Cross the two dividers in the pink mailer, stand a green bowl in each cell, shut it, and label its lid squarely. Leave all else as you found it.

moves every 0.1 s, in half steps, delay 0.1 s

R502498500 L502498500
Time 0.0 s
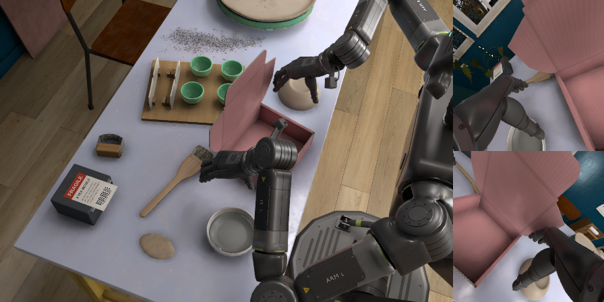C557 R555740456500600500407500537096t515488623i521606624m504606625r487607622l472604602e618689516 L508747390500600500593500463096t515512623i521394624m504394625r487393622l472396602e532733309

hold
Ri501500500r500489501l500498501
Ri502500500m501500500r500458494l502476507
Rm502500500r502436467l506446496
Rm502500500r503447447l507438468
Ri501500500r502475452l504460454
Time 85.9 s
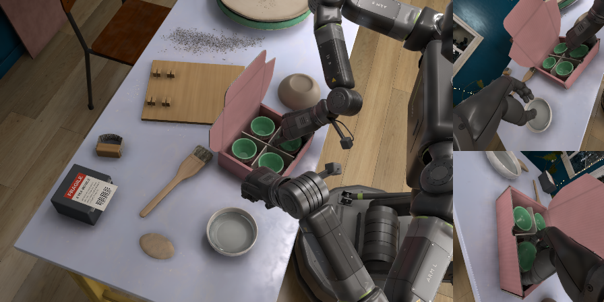C557 R552764431493597525404500474052t515501624i515592625m506544565r490541557l478541552e572689500 L527728365500600500558500419020t515471625i524436625m507436626r490460566l479461559e581714290

Rm500500506r500500503l500499502
Rr500500502l501500502 L502496504
R502492502r500500502 L501494512500496500500
R502482502e502482498 L503490526500492500500
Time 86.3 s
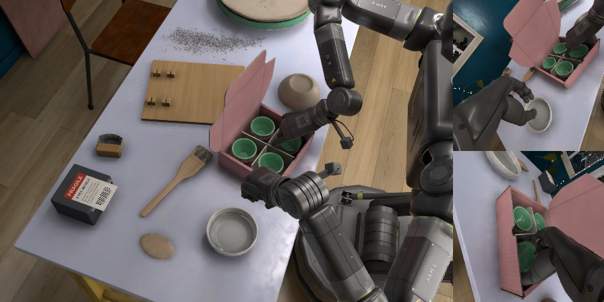C557 R552764431493597525404500474052t515501624i515592625m506544573r490540563l478539557e572689500 L527728366500600500558500419020t515471625i524436625m507436626r490460566l479461559e580714290

R502466502m500500501r500500502l500500502 L501482546500486500500
R502450500r500500502 L502476566500478500500
R502434502 L501472580500474500500
R502426502l500500501 L502470586500472500500
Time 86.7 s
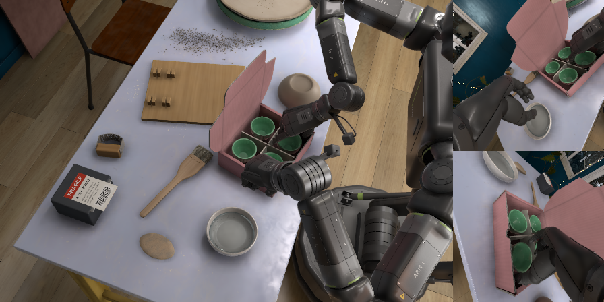C557 R552758431493597525404499474052t515501624i515592625m506544574r490541565l479539559e573684501 L527725374500600500566500425020t515471625i524436625m507436626r490460566l479461559e572717297

R502436502e515454504 L501470582500472502500
R502454500e510466499 L502472572500474502500
R502474500 L502478554500482500500e454484558
L502488536500488500500e472484533
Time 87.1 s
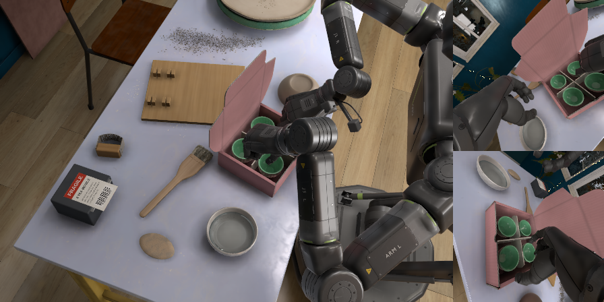C557 R552745431492597525404499473053t515501624i515592625m506544574r490541566l478539559e576676502 L527719391500600500580500440020t515471625i524436625m507436626r490460566l479461559e556716313

L500490516e489486513
hold
L502498502500500500500
L504498502
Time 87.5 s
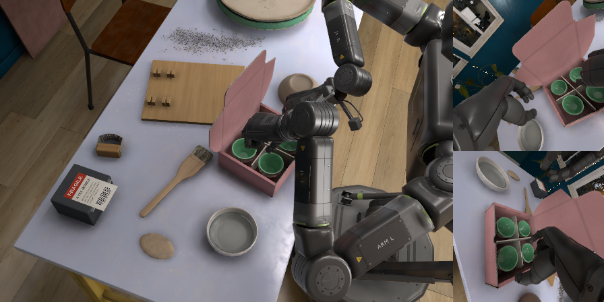C557 R552744431493597525404500474053t515501624i515592625m506544574r490541566l478539559e576675502 L526718396500600500583500444020t515471625i524436625m507436626r490460566l479461559e552714318

R502498502
hold
Rt500499500i501502500m500500504
Rt500495500i503507500m499503521
Rt500490499i506509500m498524542
Rt500489499i506508500m500548545
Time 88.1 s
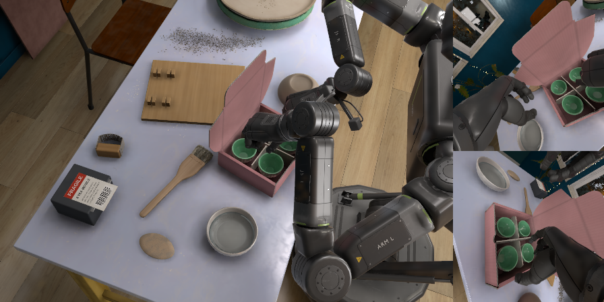C557 R552744431493597525404500474055t515499624i516595625m506543580r490541566l478539559e576675502 L527718396500600500583500444020t515471625i524436625m507436626r490460566l479461559e552714318

Rt500492499i506507499m501558530
Ri503504499m502538510
Rm501521500
hold
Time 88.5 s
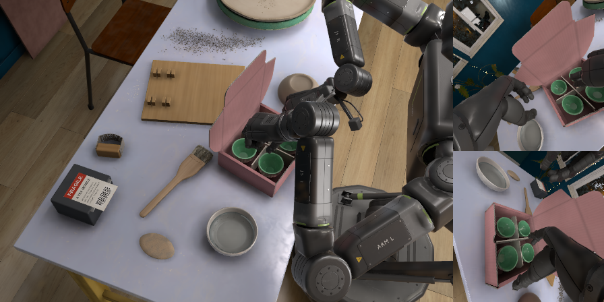C557 R552744431493597525404500474096t515488623i524605624m506600626r490541566l478539559e576675502 L527718396500600500583500444020t515471625i524436625m507436626r490460566l479461559e552714318

R502496502 L502496502
R502486502e499518506 L502486502e502492502
R504470500e501530512 L504470502e506478503
R504454500500500502500e505526511 L506454501500500502500e511464505
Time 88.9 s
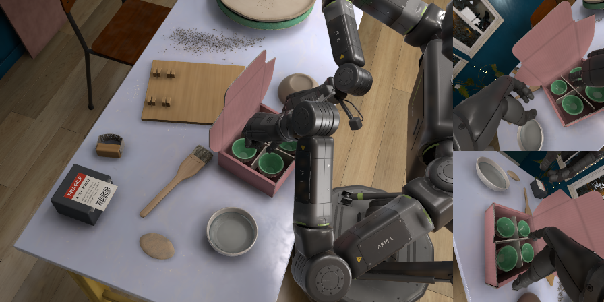C557 R552743431493597525404500473096t515488623i524606624m506606625r490541566l478539559e576676503 L527717396500600500583500444020t515471625i524436625m507436626r490460566l479461559e552714318

R504446502e509516509 L506444501e511456507
R502446502e513508507 L502444500e509454507
R502456502e513502505 L500454500e511460505
R500460502e512500503 L500460502e510462503
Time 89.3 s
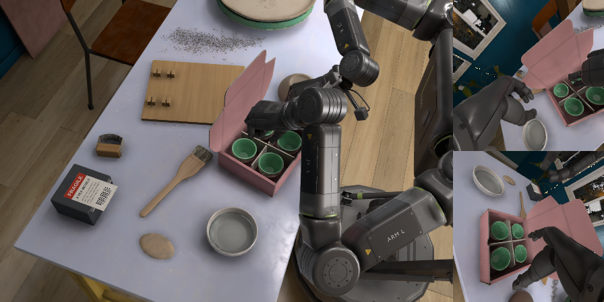C557 R553732431492596525404499473096t515488623i524606624m506606625r490541566l478539559e578680505 L527706396499600500583501444020t515471625i524436625m507436626r490460566l479461559e554705319

R500460502e512500501 L500460502e510462503
R502460502e512502499 L502460502e510462503
R502462500e512508499 L502462502e511466505
R502472500e514516496 L500472502e512470503
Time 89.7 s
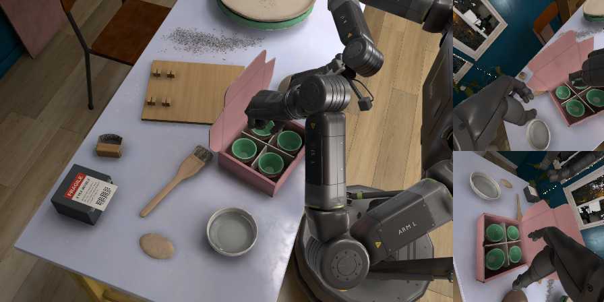C557 R552724431492596525404499474096t515488623i524606624m506606625r490541566l478539559e580680505 L527698396499600500583501444020t515471625i524436625m507436626r490460566l479461559e556696320

R500486502500500498500e511530495 L500486502500500498500e508484501
Re506530497 Le504496502
L502500502
R502496500
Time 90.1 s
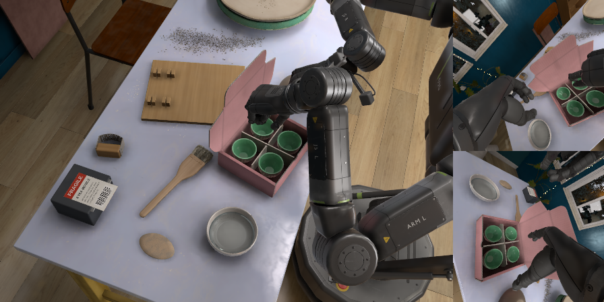C557 R552721431493597525404500474096t515488623i524606624m506606625r490541566l478539559e583685504 L527695396501600500583500444020t515471625i524436625m507436626r490460566l479461559e558693320

hold
hold
L502496502 B499505495
B498514486
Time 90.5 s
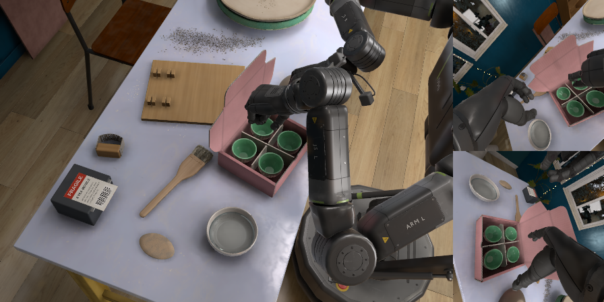C557 R552721431493597525404500474096t515488623i524606624m506606625r490541566l478539559e583685504 L527694396500600500583500444020t515471625i524436625m507436626r490460566l479461559e558693320

B496527474
B494538464
B493547455
B493554449
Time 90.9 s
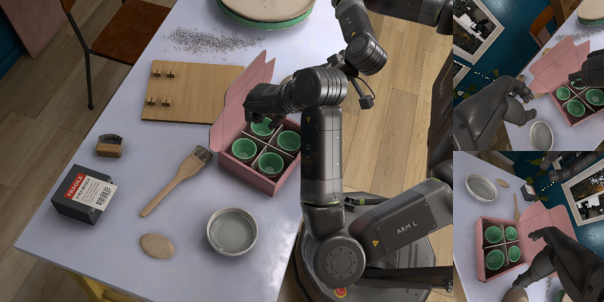C557 R553721427495597525402500482096t515488623i524606624m506606625r490541566l478539559e591685494 L525694394500600500578500437020t515471625i524436625m507436626r490460566l479461559e548693314

B493557445
B493558444
B493555447
B494550452
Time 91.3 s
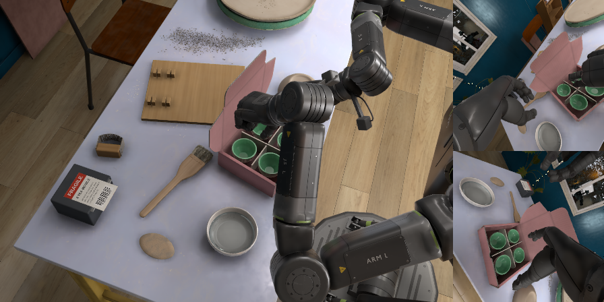C557 R553721418499597526400500496096t515488623i524606624m506606625r490541566l478539559e599685483 L521694390500600500568500427020t515471625i524436625m507436626r490460566l479461559e534693309

B495542459
B496531469
B497520480
B498508491
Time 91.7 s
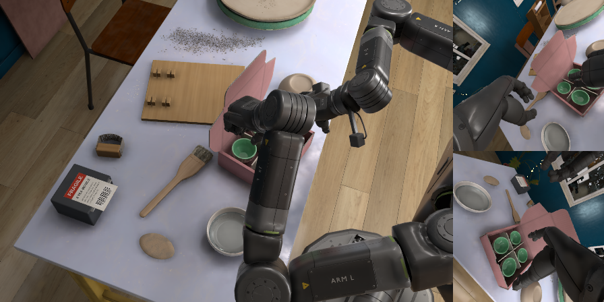C557 R552721411503596526400500509096t515488623i524606624m506606625r490541566l478539559e607685469 L516694387500600500558500419020t515471625i524436625m507436626r490460566l479461559e519693306

hold
hold
hold
hold
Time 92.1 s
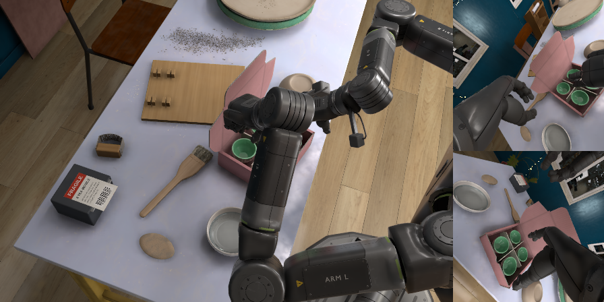C557 R553721412503597526400500510096t515488623i524606624m506606625r490541566l478539559e608685469 L517694388500600500557500418020t515471625i524436625m507436626r490460566l479461559e518693306

hold
hold
hold
hold
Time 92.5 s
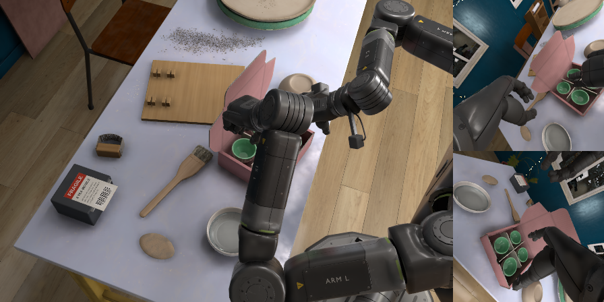C557 R552721411503597526400500510096t515488623i524606624m506606625r490541566l478539559e607685468 L516694387500600500557500418020t515471625i524436625m507436626r490460566l479461559e519693306

R507504505496502502500t500505501i500495501m500493500 L504496514504498500500
R509510509490506503500t500510501i500489501m500488500 L501494530508494497500
R512520517483512506500t500512501i500488501m500487500 L502494554511490495500
R515528524477516509500t500513500i500489500m500487500 L503490574517488492500
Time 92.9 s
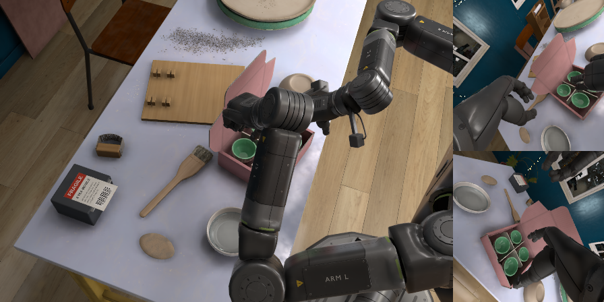C557 R553722412502598521401499513087t515495624i523597626m506597625r490541566l478539559e611688471 L516694391502600504560502420020t515471625i524436625m507436626r490460566l479461559e518694310

R520534530473518511500t500512500i500489500m500487501 L504490590521486492500
R522536532471518511500t500512500i500489500m500488501 L503488596525482491500
R524538529471518511500t500514500i500489500m500488500 L503488596525482491500
R522538530471520511500t500512500i500489500m500488500 L503490596525482491500
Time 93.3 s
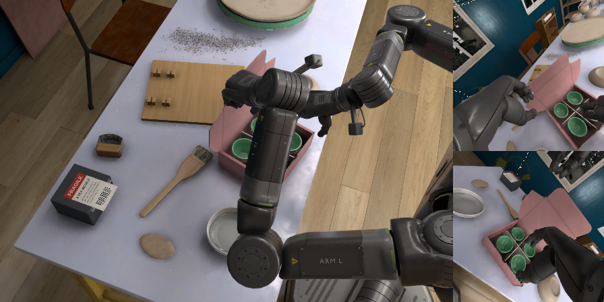C557 R556729417497600504403496524062t515508624i523585626m506584626r490541566l478539559e622695476 L516692409507598518568508427020t515471625i524436625m507436626r490460566l479461559e519695321

R522540530469520512500t500510500i500488500m500487500 L501492597525482491500
R520540530469520512500t500509500i500488500m500488500 L501492595525482491500
R521540528471520511500t500509500i500487500m500489500 L503498578521486492500
R521538528471520511500t500510500i500494500m500494500e584518510 L503506558515490494500
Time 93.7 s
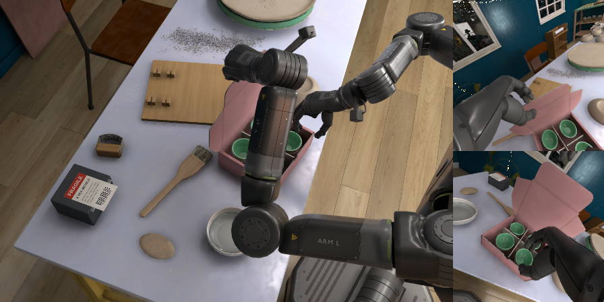C557 R560739423486597481409495541031t515523625i523570626m506567626r490541566l478539559e645705481 L516690432511592538578515440020t515471625i524436625m507436626r490460566l479461559e523699338

R521540526471520511500t500506500i500494500m500496500 L500510532510494497500
R519540526473518509500t500504500 L499508512506496499500
R514538520479514507500t500501499i500497499m500498499 L500502500
R512534515485510506500t500506498i500495498m500496498r500500499l501500499 L502500498
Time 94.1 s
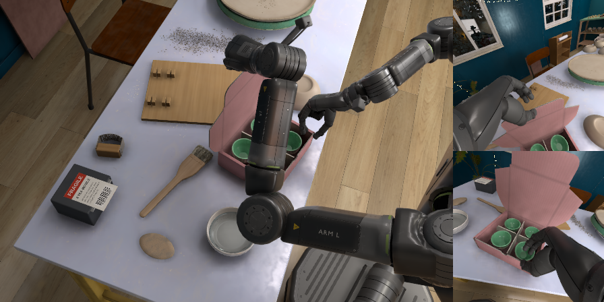C557 R564746428477591466415498553018t515530625i524563626m506562626r490541566l478539559e657708481 L516692439511590543581517444020t515471625i524436625m507436626r490460566l479461559e524701340

R507526505491506505500t500501500i500499500m500499500r500500501l501500500
R502518502t500505499i500497500m500498499r500500499l500500499
Rt501509498i499496499m500496499r500500497l500500497
Rt500499500i500501500m500502500r500500501l500500501
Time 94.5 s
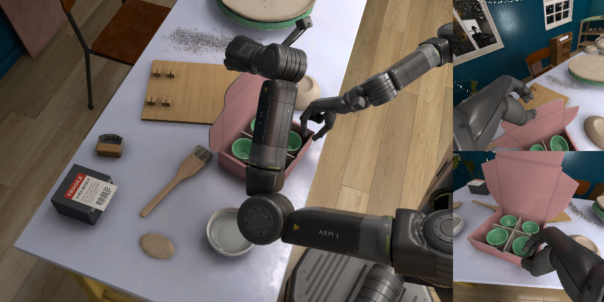C557 R565752430472587460418500557012t515533624i524560625m506560625r490541566l479539559e664710480 L517693439511589544581517444020t515471625i524436625m507436626r490460566l479461559e525701340

Rt499497501m500503501
Rt499494502r500500502l500500502
R502498498
hold
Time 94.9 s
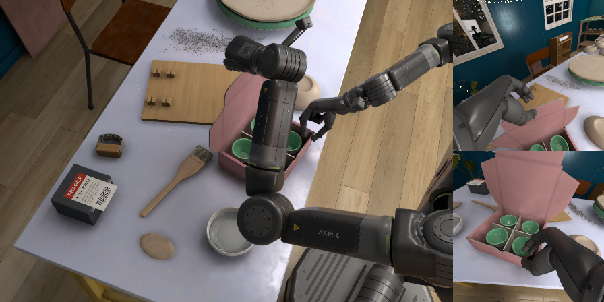C557 R565753430472587460418500557014t515532624i524561625m506561625r490541566l479539560e664710480 L517693439511589544581517444020t515471625i524436625m507436626r490460566l479461559e525701340

R500498496 L500498496
R499498494 L499496494
hold
hold
hold
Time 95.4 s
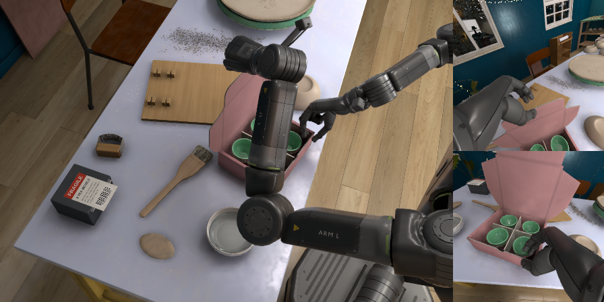C557 R565753429472587460418500557014t515532624i524561625m506561625r490540566l479539560e664710480 L516692439511589544581517444020t515471625i524436625m507436626r490460566l479461559e524701340

R500502498 L500504498
R500506498 L500512498
R502514498 L500524498
R502518498 L502530498
R502520498 L502530496
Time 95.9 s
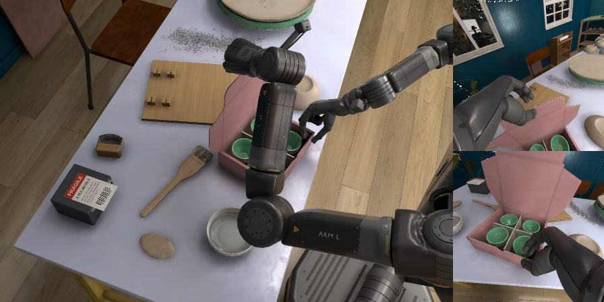C557 R565755429472587460418500557014t515532624i524561625m506561625r490540566l479539560e664711479 L516696439511589543581517444020t515471625i524436625m507436626r490460566l479461559e525704339

R500518498t500504500i500498500m500498500 L502524496t500496500i500502500m500503500
R500514498t500505500i500496500m500495500 L500514498t500493500i500504500m500506500
R500508500t500505500i500496500 L500506498i500505500
Rt500505498i500498499m500498499 Lt500494500i500505500m500506500
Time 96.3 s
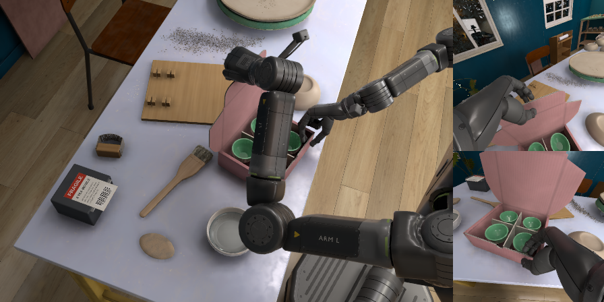C557 R565759429472587460418500557010t515535625i524559625m506560625r490540566l479539560e665713479 L516701439511589544581517444015t515468625i524437625m507438626r490460566l479461559e526706338

R502500498t501515495i499493498m500494497r500500498l500500498 L502498498t500494500i500505500m500506500
Rt500504499i500499500m500498500r499500500l501500500 Lt500495500i500505500m500506500
Rt501510497i499495499m500495499r500500498l500500498 Lt500494500i500505500m500506500
Rt502518492i498491496m499491496r500500497l501500497 Lt500498499i500505500m500501499
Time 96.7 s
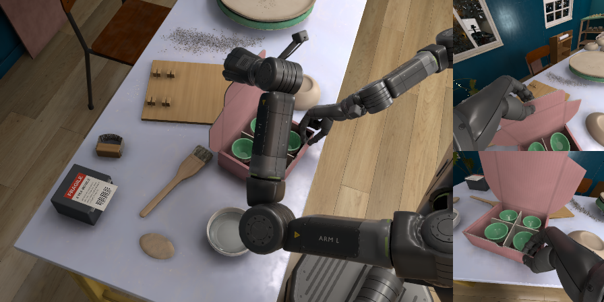C557 R565759429472587460418500557000t515541623i523556625m506556625r490540565l479539559e665713478 L516701439511589544581517444001t515461625i524444626m507446626r490460566l479461559e526706338

Rt502517492l501500497 Lt501490497i499504499m499505498
Rt502513495i499493498m499493497r500500497l501501498 Lt503473488i497511495m498513493r500499498l500499498
Rt502510497i499495499m500495498r500500497l500500498 Lt505459477i495518490m498520488r500500497l501500497
Rt501509497l500500498 Lt507456472i495521489m498522486
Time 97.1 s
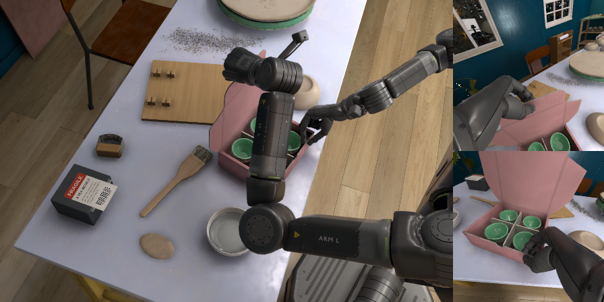C557 R565759429472587460418500557000t515542623i523555624m506555624r490540562l479539556e665713478 L516701439511589544581517444000t515460625i524446626m506447626r490460566l479461559e526706338

Rt501507497i499496498m500496498r500500497l500500498 L504498496505500506500i494521489r500500497l501499497
Rt501505499i500498499m500497499r500501497l500501498 L505496493507500511500t506456472r500500497l501500497
Rt500503499i500499499m500498499 L509498491512500519500t506457473m498522486e501514474
Rt500502500i500499500m500499500l500501499 L513500488519500524500r500500497l500500498
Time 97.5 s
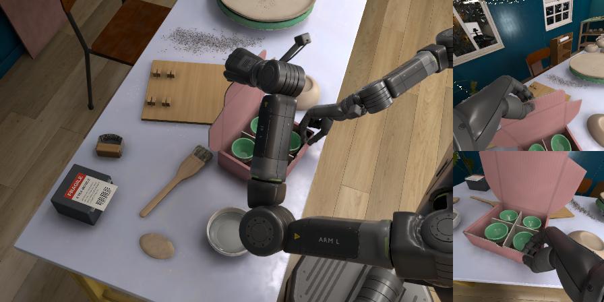C557 R565759429472587460418500557000t515541623i523555625m506555625r490540559l479540553e665713478 L517701439508589546580522444000t516458624i524446625m506448626r491460562l479460555e526707336

Ri500499500r499501500 L517502486522500530500
Rt500501500m500499500r499501502l500500501 L517504486522500532500
Rt500500499i500499500r500500503l500499502 L515506488522500532500i494523488r499499498l500499498
Rt500499500i500500499m500499500r500499503l501499503 L515508488524500533500
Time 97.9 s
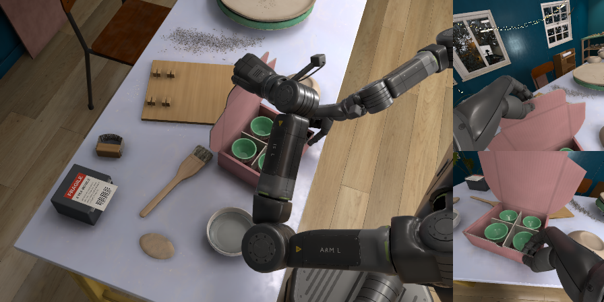C557 R565759429472587460418500557001t515540624i524556625m506556625r490542558l478541552e665713478 L519702437490581558574545449000t516458624i524445626m506448626r491460559l479460553e528714329

Rm500500499r500499503l501499503 L517510488524500533500t505459473
Ri500501500 L518514486522500532500t504459474i494525487r500499498l500499499
Rt500503499i500499500m500499499 L518518486522500532500
Rt501506498i499497500m499497499r500500499l500500499 L518526486522500534500e544552461
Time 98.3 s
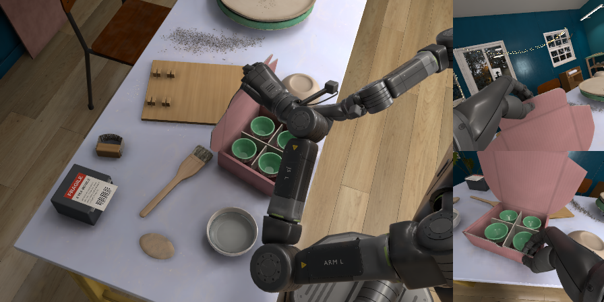C557 R565759429472587460418500557003t515539624i524557625m507556625r490541562l479540556e665713478 L522703435471564571558571460000t517456624i524443626m506447626r490459557l479459551e536726320

Rt501508498i499496499m499496499r500500497l500501498 L517532486522500532500t504461475i494527486m498523485r500498499e548552462
L515538488519500528500t502469483i496521490m498518489r500499500
Rt500505498r500501497l501501498 L507542493514500520500t500489496i499508498m500507497
Rt500502499i500497499m500497499l500501498 L504544496510498517500t500501500i501500500m500501500r500501500
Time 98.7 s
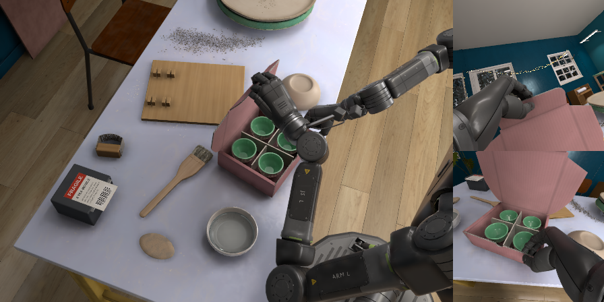C557 R565759429472587460418499557000t515542623i523556625m506556625r490541560l478540554e665713478 L526705432460546580542586471000t516455623i523443626m506446626r490457556l478459551e543734314

Rt500500499i500498500m500498499 L498544498508498513500t500503501i501499500m499501500r500501500
Rt500499500l500500501 L498538500507500511500t500503500i500498500m499501499
Ri500499499r500500502 L498536500507500511500t500503500i499498500m499501499
Ri500499499l501499502 L500538500509500511500t500507500i500495499m499498498r500501502l500501501e544526495
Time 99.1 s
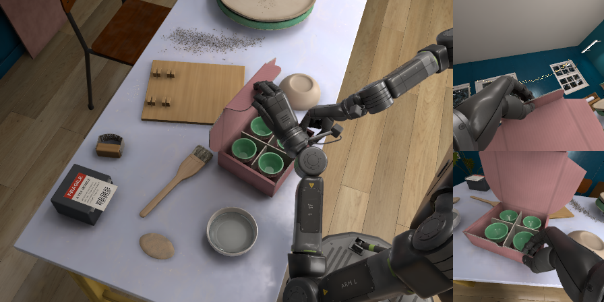C557 R565759429472587460418500557001t515540623i524556626m506556625r490542558l478541553e665713478 L527712431455533583530593479003t516458624i524440627m507441628r490458556l478459551e555742311

Rt500501500r500499503 L498534500507500509500t499507500m499499497l501502503
Rt500504499i499498499m500498499r500500501 L496522500i500498498m500501496r500501506l500502505
Rt501506498i499497499m500497498r500500499l500500499 L494502503497498494500t499503500i500500499m500504496
Rr500501498l500501498 L494486503490498485500t500506501i500498500m500502497
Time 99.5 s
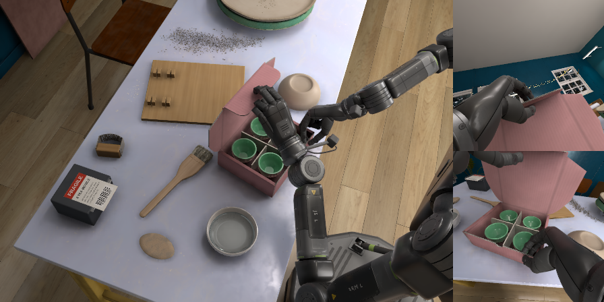C557 R565759429472587460418500557001t515540623i523556625m506556625r490541561l479540555e665713478 L527716431453527584524595483015t515465624i524436625m506435626r490460560l478461555e559745310

Rt500505499r500501497 L490470503485500476500i500497501r500500502l501500502
Rm500497499l500501498 L488464503480500470500r500500502
Rt500506498i499496499m500496499r500501498 L487462506476500467500t500502500i501500500l501500502
Rt500505498i500497499r499501498l500501498 L487466508476500467500i500502500r500500502l500500502
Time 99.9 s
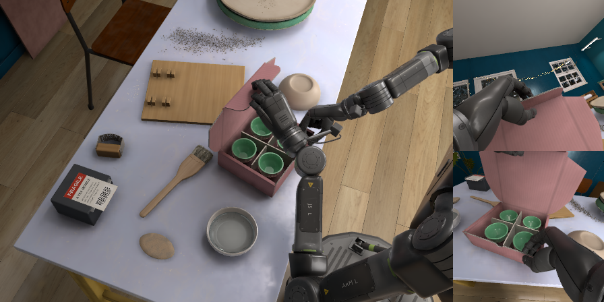C557 R565759429472587460418500557000t515541624i523556625m506556624r490542558l478541553e665713478 L526711432458541581538589474021t515470625i524433626m506435624r490460563l479461557e551740312

Rt500503499m500497499l500500499 L489470507481500472500m500502500r500500503
Rt500502499i500499499m500498499r500500501l500500501 L493476505485500478500m500500501
Rt500501500i499500500m500499500r500499502l501499502 L496482502490500485500l500500501
Rt500501500r500499503l501499503 L498490500495500493500
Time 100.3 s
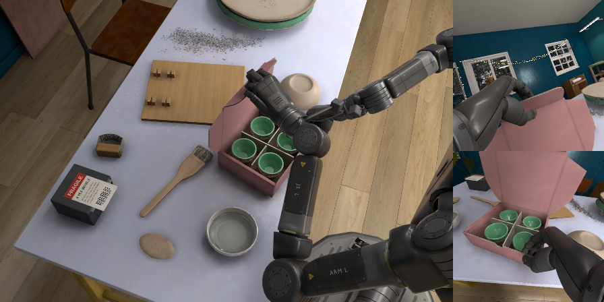C557 R565759429472587460418500557000t515540624i524555625m507555625r490543557l478542552e665713478 L524705433469561573556574462020t515471625i524435626m506436624r490460566l479461559e538729319

Rr500499503l501499503 Lm500500501
Rm500499499
Rt500501500i501500500r500499502 Lr500500499
Rr500499502l500499501
Rt500500499m499500500l500499502
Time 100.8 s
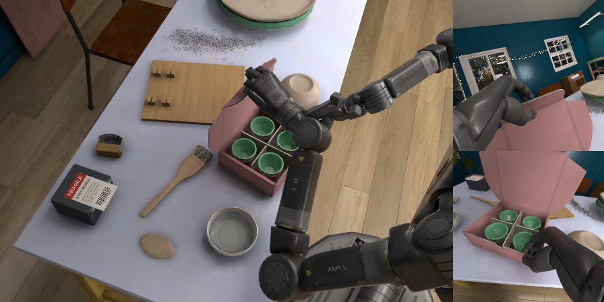C557 R565759429472587460418500557001t515539624i524556625m507555625r490541561l479540555e665713478 L524705433470563572557572461020t515471625i524435626m506436625r490460566l479461560e538729320

Rr500500502
Rt500499500m500499500r500500501l501500500 L504496498
Rt500500501m501500500r500500499l500501499 L507490493
Rt500499501i500501500m501501500 L515480488e492490499
R500494498t500499500i500502500m500502500 L524470481
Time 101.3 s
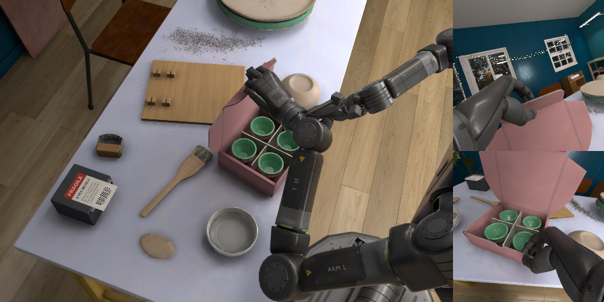C557 R565759429472587460418500557003t515538624i524556625m507556625r490541562l478540556e665713478 L525704433470563572557572461020t515471625i524435626m506436625r490460566l479461560e537728320

R500486498t500498500i500503500m500503500 L527472471502500496500
R500474498t500494500i500506500m500506500r500500501l501499501 L523484459503500490500
R497464508498502502500r500500502l500500502 L514502446504498481500
R491454523494506505500t500493500i500505500m500505500e506472515 L500522434505498473500
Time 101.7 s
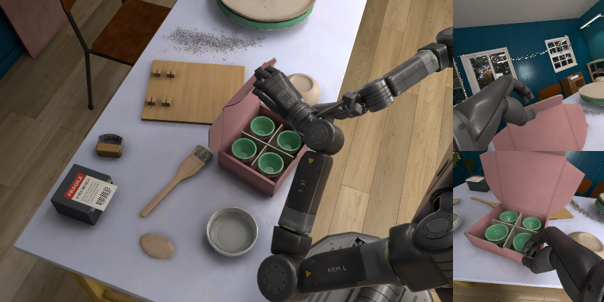C557 R565756429472587460418500557010t515535624i524560625m507560625r490541562l478540556e665711479 L530700426473563573561570462020t515471625i524435626m506436625r490460566l479461560e538729316

R485450544491510509500r500500502l500500502 L486538427506498467500
R478450569487516512500r500500502 L469544427508496463500e517500401
R472454586482520514500r500500502 L458544434510496463500e515488402
R469454594480522518500l501500501 L447544440510496463500
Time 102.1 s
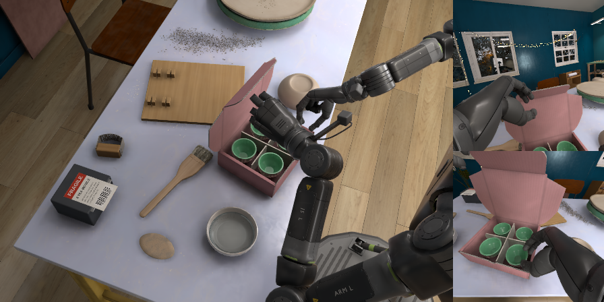C557 R561746440462582456423499564019t514530624i524564625m507564625r490540565l478540558e669704482 L526708412487564575577554467020t515471625i524435626m506436625r490460566l479461560e541729296

R467458596480520520500 L436546449508496463500
R465460597480520520500r500500501 L429544458508498463500
R461464597478518523500l500499501 L422544467508498463500
R460468593479518525500 L419544475508498463500
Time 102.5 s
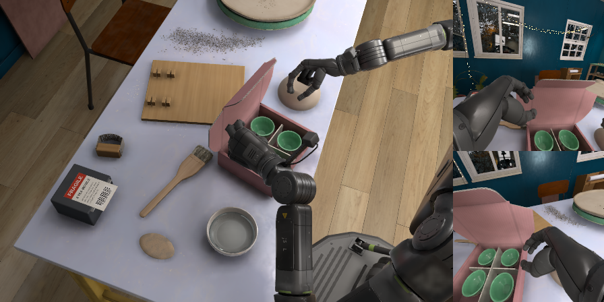C557 R553736461445568452434499575020t514529624i524564625m507564625r490541566l479540559e673701483 L513717402503561579590533471020t515471625i524435626m506436625r490460566l479461560e542723282

R461472581480516522500 L416544484508496463500
R464478556484512518500e482504500 L418542491506496465500
R469484530489508513500 L430536500506498469500
R480492504 L451528510505498475500
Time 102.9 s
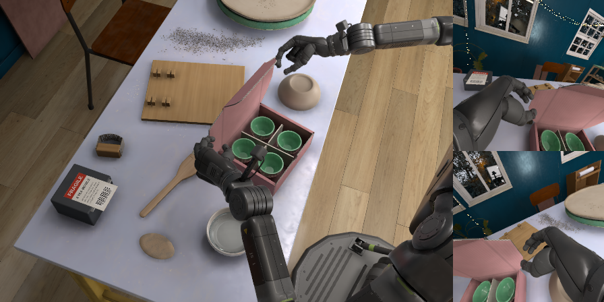C557 R544731476431552450442501581020t514529624i524564625m507564625r490540566l479539560e670702483 L496727399517554582596510474020t515471625i524435626m506436625r490460566l479461560e539718281

R491498493 L474518515504498483500
L494506515501500492500
L503500510
hold
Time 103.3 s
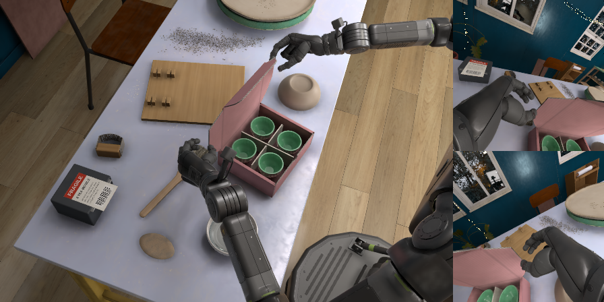C557 R542730476430550450442500582020t514529624i524564625m507564625r490540566l479539560e669703483 L491730402522550584597500475020t515471625i524435626m506436625r490460566l479461560e537718284

hold
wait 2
L502498500
L504498502
hold
